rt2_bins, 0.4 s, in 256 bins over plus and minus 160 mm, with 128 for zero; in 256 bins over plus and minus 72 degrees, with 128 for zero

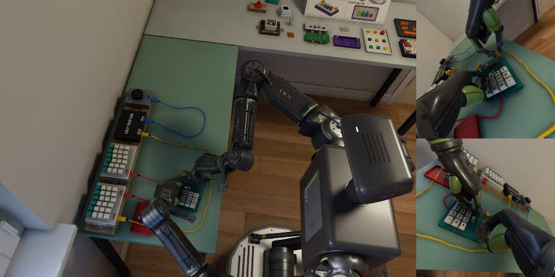R 412 -148 49, 3 1 -100, 96 -27 3, 6, tips 15 37 123, 24 58 125, 6 58 124, -10 43 56, -22 42 51. L 508 -65 12, -1 -10 -99, 6 99 -10, 0, tips 33 -78 94, 29 -110 121, 6 -40 64, -10 -38 59, -22 -38 55. Base. Camera 379 390 1140, 3 -55 -84, -99 -12 4

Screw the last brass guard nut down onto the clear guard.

0 129 128 127 125 128 38 255 128 128 128 128 128 128 128 128 128 128 128 128 128 128 128 128 128 128 128 128 128 255 128 128 128 128 128 128 128 128 128 128 128 128 128 128 128 128 128 128
